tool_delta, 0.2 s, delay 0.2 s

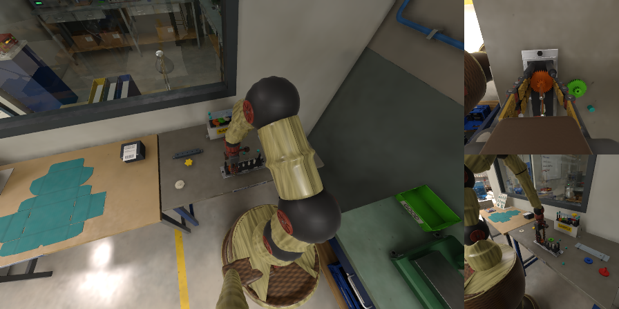R 5 848 452, 1 100 0, -28 0 96, 51. Base. Camera 891, 0 84 54, 100 0 0

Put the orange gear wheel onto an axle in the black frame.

R500500500500500500514 B500500500
